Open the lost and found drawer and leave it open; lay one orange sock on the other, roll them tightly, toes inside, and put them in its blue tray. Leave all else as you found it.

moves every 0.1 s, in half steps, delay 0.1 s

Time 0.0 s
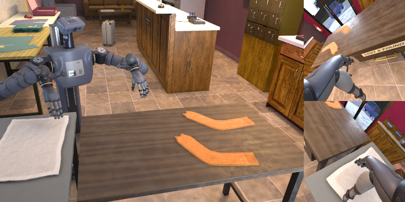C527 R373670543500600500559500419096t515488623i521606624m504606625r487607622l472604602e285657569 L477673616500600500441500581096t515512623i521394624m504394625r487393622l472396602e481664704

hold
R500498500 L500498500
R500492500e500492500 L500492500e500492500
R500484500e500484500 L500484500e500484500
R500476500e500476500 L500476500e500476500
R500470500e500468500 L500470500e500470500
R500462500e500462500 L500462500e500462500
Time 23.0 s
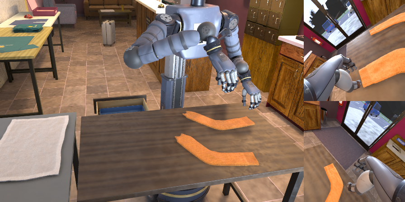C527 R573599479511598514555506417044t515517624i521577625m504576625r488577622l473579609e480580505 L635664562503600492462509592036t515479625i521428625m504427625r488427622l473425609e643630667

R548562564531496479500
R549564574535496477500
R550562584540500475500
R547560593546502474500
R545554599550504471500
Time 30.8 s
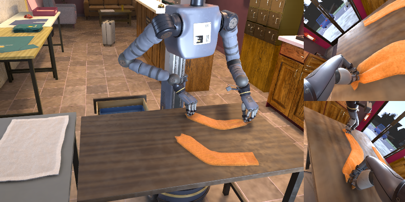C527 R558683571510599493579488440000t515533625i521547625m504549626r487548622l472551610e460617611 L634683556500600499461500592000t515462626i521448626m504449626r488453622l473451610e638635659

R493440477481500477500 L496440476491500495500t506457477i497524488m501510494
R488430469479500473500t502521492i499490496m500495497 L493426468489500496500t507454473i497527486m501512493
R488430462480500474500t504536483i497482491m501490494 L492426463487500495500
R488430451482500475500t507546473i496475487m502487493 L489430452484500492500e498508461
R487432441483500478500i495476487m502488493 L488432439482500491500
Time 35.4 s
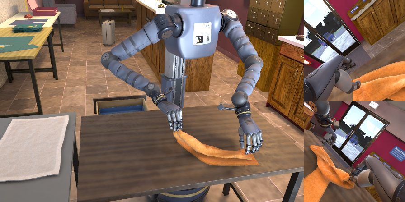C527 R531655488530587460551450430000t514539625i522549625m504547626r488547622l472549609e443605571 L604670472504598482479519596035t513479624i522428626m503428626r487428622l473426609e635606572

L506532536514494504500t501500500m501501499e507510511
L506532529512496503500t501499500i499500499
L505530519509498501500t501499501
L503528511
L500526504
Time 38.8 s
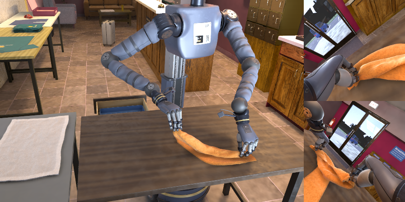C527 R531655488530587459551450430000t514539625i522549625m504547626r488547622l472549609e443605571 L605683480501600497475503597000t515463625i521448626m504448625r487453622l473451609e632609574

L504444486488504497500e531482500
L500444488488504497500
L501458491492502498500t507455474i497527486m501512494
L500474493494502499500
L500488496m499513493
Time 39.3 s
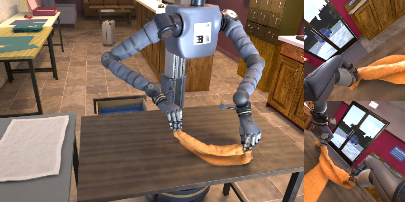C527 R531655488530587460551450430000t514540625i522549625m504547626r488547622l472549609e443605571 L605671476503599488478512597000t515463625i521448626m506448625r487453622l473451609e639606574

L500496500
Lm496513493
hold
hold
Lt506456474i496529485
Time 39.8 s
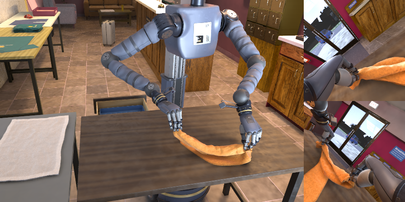C527 R531655488530587460551450430000t514540625i522549625m504547626r488547622l472549609e443605571 L605669476503599486479514597000t515461625i522447627m503449625r487453622l473451609e639606574

hold
hold
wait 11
R504488489502500501500
R511472474504500505500e488462434 L501500498498500499500
R516454454509500508500e485434396 L501502498496500500500
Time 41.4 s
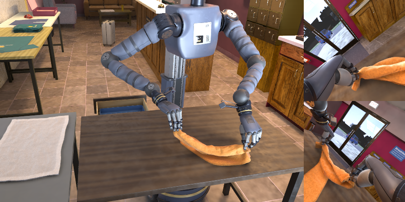C527 R531654487529587460551450430000t514540625i522549625m504547626r488547622l472549609e443604570 L605669476503599486479514597000t516460624i522446627m502451624r487453622l473451609e639606574

R522442441513500510500 L501504498494500499500
R526436437514500511500 L503504499494500499500
R525440435514500511500e519426397 L503502499494500499500
R523450439513500510500e526464429 L502502501494500499500
R522460443514500508500e532504451 L502502501492500498500
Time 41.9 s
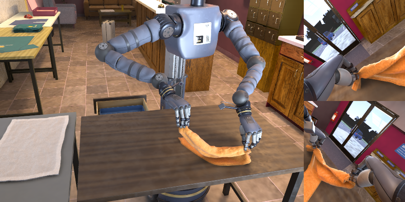C527 R537640472521593470555463425000t514540624i522549625m504547626r488547622l472549609e443585541 L606670475504598482479519596000t516460624i522446627m502451624r487453622l473451609e640607576

R528468442514500508500e543532456 L500502500492502498500
R535474437514500511500 L501506498491502499500
R541482447513500510500 L504508498493502500500
R539494470510500506500 L505508499496502500500
R533508499 L504504500497502498500
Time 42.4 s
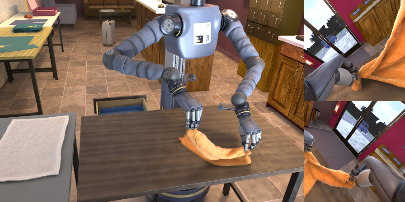C527 R544633457512598482558478421000t514540624i522549625m504548626r488547622l472549609e455592528 L606671475505597475480526595000t516460624i522445627m502451624r487453622l473451609e640610577

R526518527498500499500 L503504502498502499500
R517524550493500496500 L502504501500502500500
R510522562491500495500 L502504501
R503520569490500494500 L503504502502502501500
R495516574487500490500 L505506503504500500500
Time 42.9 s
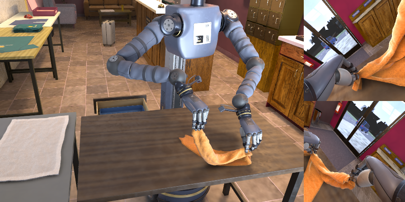C527 R550638465513597481558477422000t514540624i522549625m504548626r488547622l472549609e457598529 L607672475505596473482527595000t516459624i522445627m502451624r487453622l473451609e640610578

R491516576487500490500 L505506503504500500500
R490518575489500491500 L501506503506500501500
R488524574492500493500 L502508504506500501500
R486530571493500496500 L505508503506500501500
R486536566495500497500 L507508504506500501500
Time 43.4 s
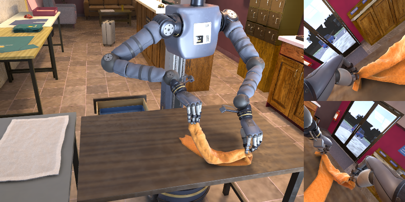C527 R548642484521593471555464425000t514540624i522549625m504548626r488547622l472549609e448599543 L608674475504597478482522596000t516460624i522445627m502451624r487453622l473451609e640609577

R487540564497500498500e486522562 L504508505506500501500
R486544559500500500500 L503510507509500501500
R487548553503502502500 L503510507509500501500
R488552547507502504500 L502508504506500501500
R490556543509502508500 L502510504506500501500
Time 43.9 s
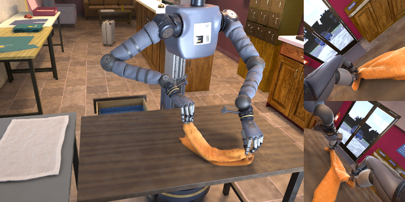C527 R544653501522593469555462425000t514540624i522549625m504548626r488547622l472549609e445605559 L609677477503599485482516597000t516460624i522445627m502451624r487453622l473451609e640609577

R492556537513500510500 L504510505508500502500
R493554531513500510500 L503510507508500502500
R495552525514500508500 L501508505506500501500
R497552521514502508500 L501508505506500501500
R498550515514502511500e512512484 L502508504507500500500
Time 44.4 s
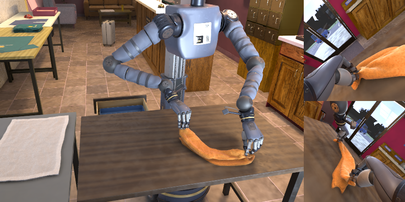C527 R542668510515597479557475422000t514540624i522549625m504548626r488547622l472549609e446609565 L610679479501600491482509598000t516460624i522445627m502451624r487453622l473451609e639609576

R497548512514500511500 L502508504506500501500
R498542508513500510500 L500508504506500501500
R499538506512500507500 L502508504504500500500
R500526507509500505500 L501504503t504463480i496526488m502506496r500497500l499498500
Lt501486493i498506497m501495499r500492500l497489501
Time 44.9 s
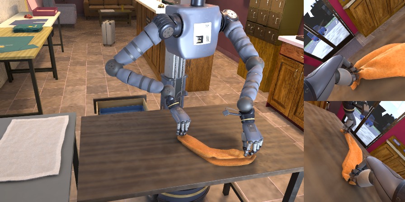C527 R541680514506599491557489419000t514540624i522549625m504548626r488547622l472549609e450612561 L610682480501600496482504598000t516460624i522445627m502451624r487453622l473451609e638608575

L499502502502500501500t499512499i499488499m501482501r500481501l498480501
Lt499520501i499483499m501483501r500481500l500479500e502492497
L500500500t500524501i499482498m502481501r501487499l502486499
Lt500514501i499489499m501489501r500491499l501493499
Lt500504499i500497499m500495500l501497499
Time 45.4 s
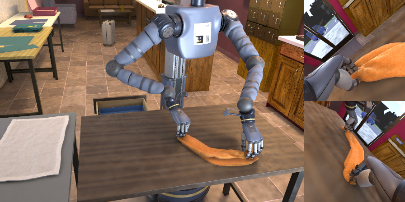C527 R541682514505600493558491419000t514540624i522549625m504548626r488547622l472549609e450613561 L610682480500600497482503598030t515476625i521430626m504432625r487433622l472428610e638607575

R500500500 Lt500499500i500501500
Lm500501500r500499500
hold
Lt500499500
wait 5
L502496501
L502492501498502499500
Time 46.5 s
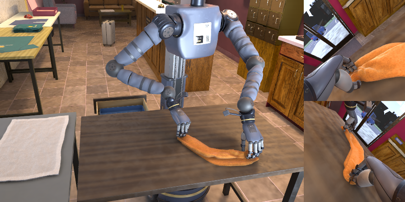C527 R541682514505600493558491419000t514540624i522549625m504548626r488547622l472549609e450613561 L610682480500600497482503598036t515479624i521427625m504428625r487427621l473425609e638607575

L502478504498506499500
L503462507498508499500
L503458507497510501500
L503468507
L502482504500504500500
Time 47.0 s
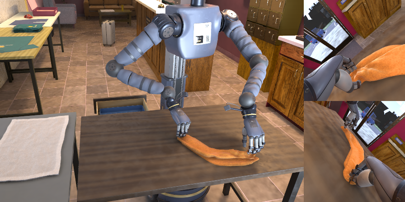C527 R541682514505600493558491419000t514540624i522549625m504548626r488547622l472549609e450613561 L611675481501600495487505599036t515479624i521427625m504428625r487427621l473425609e644605576

hold
hold
Lm500501500r500501500l500502500
R501500498498498499500 L498506496500498500500t500496500i500504500m500504500r500504500l500504500
R504500498495498497500 L493516491502494501500
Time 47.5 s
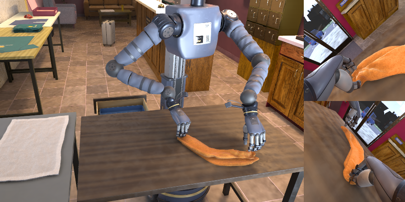C527 R541682514505600493558491419000t514540624i522549625m504548626r488547622l472549609e450613561 L611673482501600495489505599036t515479624i521427625m504428625r487428621l473426609e646604577

R504502493491498495500 L489526487504490500500t500499500i500499500m500501500
R507504492491496492500 L489532484504490500500t500492498i500503499m500502499
R506504494491496492500 L491534488t500499500i500501500m500501500
R506504494490496494500 L499530495500498500500t500498500
R505504496493498496500 L501522498t500506501i500495501m500496501r500495500l500497501
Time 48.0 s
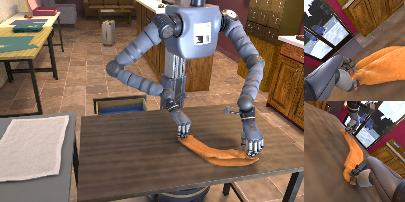C527 R543682513510598486559483421000t514540624i522549625m504548626r488547622l472549609e451614564 L609680478500600498483502598025t515472623i521431625m504432625r487431621l473429609e637606573

R503506499t507541476 L501514498t500513501i500488501m500488501r500488501l500488501
R501504498498500499500t505529485i497486493m501496496r499506500l499505501 L500508496t500518500i500484500m500483500r500486500l500486501
R501504498t502503497i499505500m500511499r500513501l498513501 L501504494t500517500m500484500r500487500l501490500
R502502497498500499500t501484500i498520500m500520499r499521500l500520500 L501504494t500514499m500487499l501496500
R505500496t500480501i496516500m500517500r500516500 L503502495t500511499i500498500m500494499l500496499
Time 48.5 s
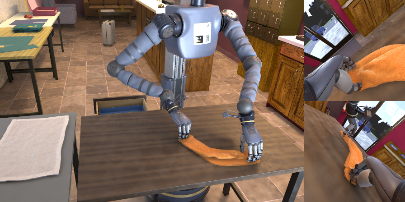C527 R543683512512598482560479423000t515542623i525551626m504551625r487553622l471555610e451615566 L609683477500600497482503598056t515487624i521416625m504417626r487417622l473415610e634607573

R504498498499500497500t501479501i497518499m500515500r501508499l501508499 L503502495m500499500
R503500499499500497500t500488501i499508500m500506501r501506499l501506499 L503502495m500502500
R501502498498500499500t500491501i500504500m500503500 L501502494t500502500
R502502497498500499500r500503500 L501500494t500500501m500502500
R502502497498500499500i500499500 L501500494t500498501
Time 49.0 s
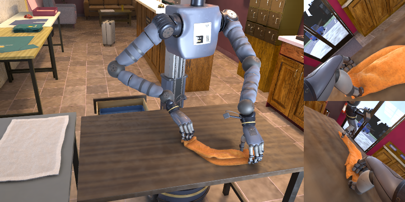C527 R544682511514597481559476423033t515524624i521572625m504571625r488571621l472572609e452616567 L609683476500600498482502598070t515498623i521414625m504413625r487413622l473411609e632607572

R502504497497500498500 L501502494t500496501
R500504496 L501502494t500495501
R500504496498500499500 L501500494t500494500
R501504494498500499500 L503490495498500499500
R503504495497500498500t501500500 L505476499494502499500t500495500
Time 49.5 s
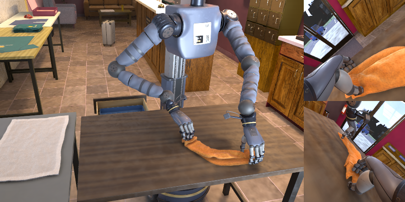C527 R545682510516597479559474424036t515520624i521571625m504571625r488571621l472573609e452617567 L609683475500600498482502598067t515496625i521414625m504414625r487413622l473411609e630606571

R503504495 L508458502491504499500t500498500e551490512
Rt500503500 L509448508489504498500t499500500e557486513
L508454507491504499500t500501500
Rt500504500 L505472503496502500500
L502488501
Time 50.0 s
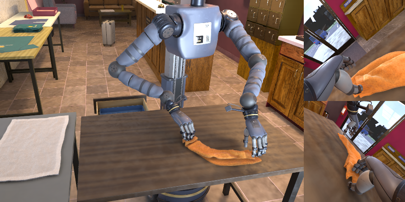C527 R545682509516596478559473424036t515520624i521571625m504571625r488571621l472573609e452617568 L611673475501600490485510598063t515492624i521414625m504414625r487413622l473411609e641604574

Rt500503500
L501500498
hold
R501502498498500499500t500498500i500503500m500502500r500503500l500502500 L502498501t500496500i500504500m500504500r500504500l500505500
R500500500491500495500t500497501 L503494511t500488500i500512500m500512500r500512500l500513500
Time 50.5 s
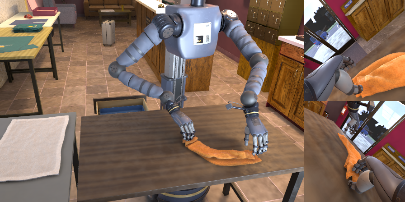C527 R545682509516596478559473424032t515523624i521571625m504571625r488571621l472573609e452617568 L611671475502599490485510598063t515492624i521414625m504414625r487413622l473411609e642603574

R498498499486500489500i500502500r500502500 L507488523i500512500m500512500r500512500
R497496501480500483500t500497500 L515480541497502501500t500497500i500501500m500501500r500505500l500504500
R497498501475500480500t499498500 L522476560496504500500t501484497i500508499m500503499r500504500l500503500
R504500493482500487500 L530484579488508500500t500497500i500503500m500503500
R513500482 L532492591483510501500e581514590
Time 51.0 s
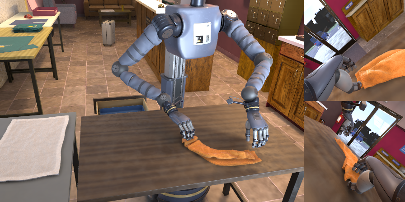C527 R546681508527590465555456429038t515520625i521573625m504573625r488574622l472575609e456622584 L614667483502599488487512598042t515480624i521424625m504423625r487425622l473423609e652604581

R523502469504500505500 L535500598478514501500t500496499i500504499m500501500
R525504466513500510500t500499500 L535502598478516501500t500502500i501500500m500501500
R519506472520500517500e486476375 L537504601477516500500i500499500
R512506484527500521500e491470378 L536502603477516500500
R506506490525500520500e500474407 L535502605477516500500
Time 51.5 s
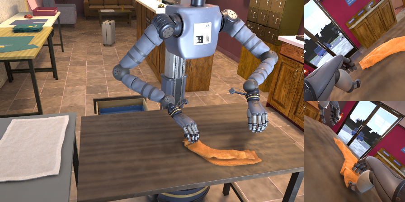C527 R550681502523593471557463427038t515520625i521573625m504573625r488574622l472575609e457621568 L623666508499595469498531595034t515477624i521429625m504427625r487427622l473425609e671608610

R506506494518500513500t500504500i500496500m500496500r500496500l500495500e506484439 L534502602476516502500
R502504497508500507500t500505500i500495500r500495500e505492473 L535504598476514502500
Ri500495500m500496500r500495500l500495500 L531504588478514501500
R500502500497500498500t500505500i500495500m500496500r500495500l500495500 L523504567486510501500
Rt500505500i500495500m500496500r500495500l500495500 L515506541491506499500
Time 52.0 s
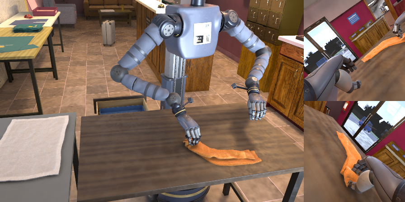C527 R551682502512598484560480423030t515524625i521569625m504569625r488569622l472570609e457617554 L632665534493586450510551585036t515479624i521428625m504428625r487427622l473425609e675610645

R501504498498500496500t500505500i500495500m500496500r500495500l500495500 L508504519
R501504498498500496500t500505500i500495500m500496500r500495500l501495500
R500504500497500498500t500505500i500495500m500496500r500495500l501495500
R500504500497500498500t500505500i500495500m500496500r500495500l500495500
R501504498497500498500t500505500i500494500m500495500r500495500l500495500
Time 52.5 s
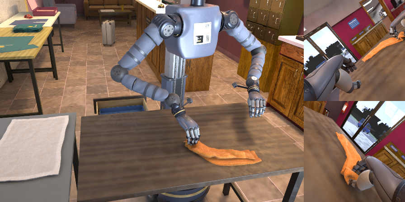C527 R551682501514597481560476423017t515530625i521562626m504563625r488562622l473563609e457618556 L634665539492584446513554583036t515479624i521428625m504428625r487427622l473425609e673611654

R499504497497500498500t500506500i500494500m500495500r500495500l500495500
R499504497497500498500t500506499i500493499m500495500r500495500l500495500
Rt500507499i500492499m500495500r500495500l500495500
R501498498505498503500t500503499i500492499m500494500r500495500l500495500
R502488497513498510500i500495499m500494499r500495500l500495500
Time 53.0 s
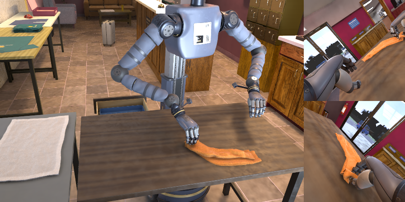C527 R551682501516596479559474424009t515533625i521556626m504558626r488554622l472555609e457619558 L634665539492584446512554583036t515479624i521428625m504428625r487427622l473425609e673611653

R502476492520498517500i500497499m500493499r500494500l500496500
R503470490527496521500m500493499
R506470490531496523500m501493499
R512474488530496525500t501515496i499493497m501496497
R519480484530494525500t503532488i498484493m501493495
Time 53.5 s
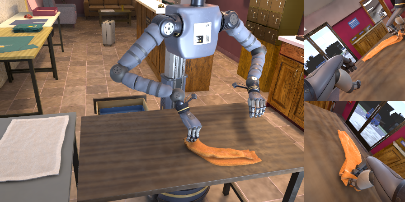C527 R551677500501600498563498423007t515530626i521551626m503551627r488547622l472549609e459612542 L634666539492584446512554583036t515479624i521428625m504428625r487427622l473425609e673611653

R524486479530494525500t505545478i497477489m501489493
R531492476530494525500t506549474i496477487m501488493
R533496476528492526500i495478488
R533500473528492526500m500487493
R532508470528494526500t505548474i496475486
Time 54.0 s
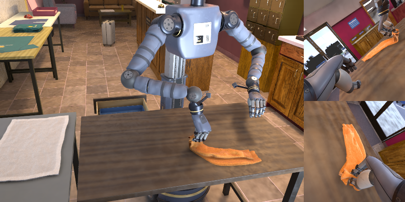C527 R557674495477594524564533430003t516532626i522550625m506551625r488547622l472549609e476614527 L634666539492584446512554583036t515479624i521428625m504428625r487427622l473425609e673611653

R533518468528494526500
R531524467525492524500
R524524472518492520500
R518516478512496514500t505547476i496475487m500488494
R509504489504498505500t503535484i498486493m500496497r499507501l499506501
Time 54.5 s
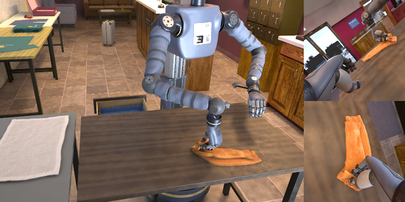C527 R564678488455579542557562446003t516532626i521550625m505550625r488547622l472549609e501615518 L634666539492584446512554583036t515479624i521428625m504428625r487427622l473425609e673611653

R503496495494498494500t500510496i499506500m498511500r499516501l498515501
R498492499490500489500t498490499i500520501m498518500r499523500l499522501
R497488501487502487500t499484500i499522499m499514499r500516499l502520499
R496480502481502481500t499481500i499520498m499515500r501509499l502511499
R494472506477504477500t500492500i500508499m499508500r501506499l502506499
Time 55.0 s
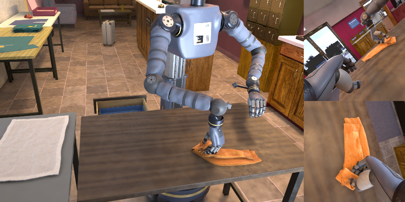C527 R565677486458582539560558444024t515527624i521567626m505566625r486568622l471570610e501615518 L634666539492584446512554583036t515479624i521428625m504428625r487427622l473425609e673611653

R490468508474504473500t500499500i500501500
R490470508474504473500m500500501r500503500
R489476510474504473500i500498500m500499500
R490484513474506473500
R488492516472506474500
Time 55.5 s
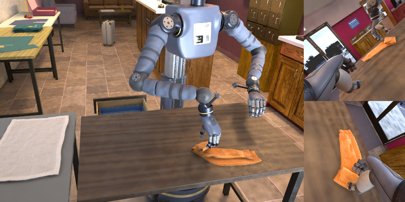C527 R564670488480596519568528432039t515520625i521574625m504574626r487574621l473576609e482615524 L634665539492584446512554583036t515479624i521428625m504428625r487427622l473425609e673611653

R486500520472506474500
R485502521472506474500
R488504521473506475500
R488506521473506475500
R489506519474504477500
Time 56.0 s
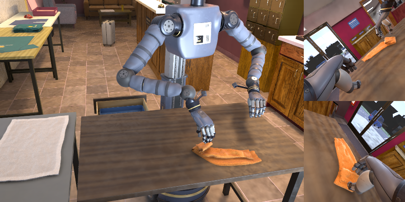C527 R562669492504600494566492426038t515520625i521573625m504573625r487574622l473576609e467615537 L634665539492584446512554583036t515479624i521428625m504428625r487427622l473425609e673611653

R491504515481504484500
R495502509487502490500
R496502502494502494500
hold
hold
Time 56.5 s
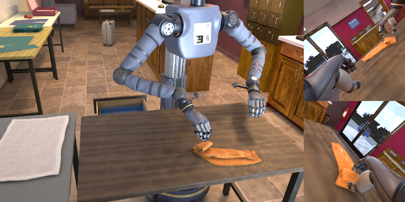C527 R560670494518596479562472426038t515520625i521573625m504573625r487574622l473576609e461618549 L634666539492584446512554583036t515479624i521428625m504428625r487427622l473425609e673611653

hold
R496518500502492504500
R491534499504484505500
R490544497502486504500e495486481
R495548497502492501500t500505500i500497500m500496500r500496500l500497500
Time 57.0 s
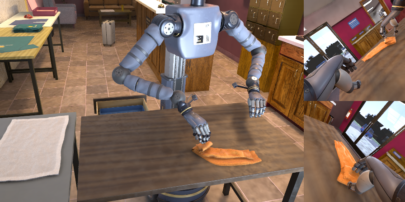C527 R559675494517597481567475430038t515520625i521573625m504573625r487574622l473576609e460617547 L634666539492584446512554583036t515479624i521428625m504428625r487427622l473425609e673611653

R501538498i500496500m500495500r500495500l500496500
R502524501t500505500i500496500m500495500r500495500l500496500
R502512501498500499500t500505500i500496500m500495500r500495500l500496500
R500506500498500496500t500505500i500496500m500495500r500495500l500496500
R501504498498500496500t500505500i500496500m500495500r500495500l500495500
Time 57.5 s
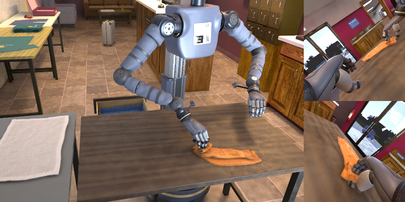C527 R559682494518597481569474432026t515527625i521569625m504567625r487567622l473571609e462618547 L634665539492584446512554583036t515479624i521428625m504428625r487427622l473425609e673611653

R501504498497500498500t500505500i500495500m500495500r500495500l500495500
R500504500497500498500t500505500i500495500m500495500r500495500l500495500
R500504500497500498500t500505500i500495500m500495500r500495500l500495500
R500504500498502496500t500505500i500494500m500494500r500495500l500495500
R500504500498502496500t500505500i500494500m500494500r500495500l500495500
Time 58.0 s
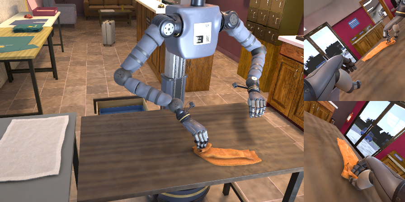C527 R560682493521595478568470433013t515534625i521563626m504561626r487559622l473563609e462620549 L634666539492584446512554583036t515479624i521428625m504428625r487427622l473425609e673611653

R498506499t500506499i500493499m500493499r500494500l500495500
R498504499498500499500t500506499i500493499m500493499r500494500l500494500
R498494499503500502500t500506500i500493500m500497499r500494500l500494500
R498480499509500508500t500506500i500494500r500494500l500494500
R498460496516498516500t500508499i500492499r500495499l500494500
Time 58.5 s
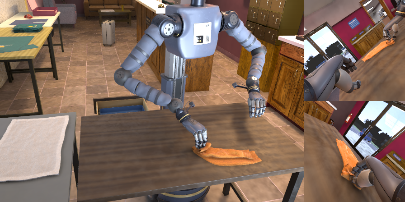C527 R560681493522595478567469433003t515538625i521556627m503556626r487551622l472554610e462620551 L634666539492584446512554583036t515479624i521428625m504428625r487427622l473425609e673611653

R498448496522498522500t500509499i500491498
R500452496523494528500t501512496i499491497m501496498
R504466498525490529500t503529487i498483493m501491496
R507476497523488528500t505545476i497473488m501485494
R507482497523486528500t506548473i497471486m501485494
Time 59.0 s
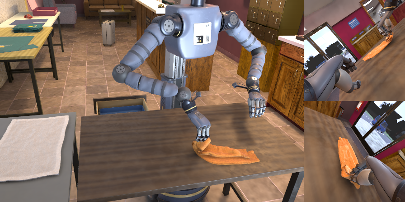C527 R559671493500600498574498433000t515540626i521555627m504554625r487547621l472549610e463609533 L634666539492584446512554583036t515479624i521428625m504428625r487427622l473425609e673611653

R508486495523486528500
R510488495523486528500m501487493
R512492496523484528500t506547473
R513496494520484528500
R519504492520482528500
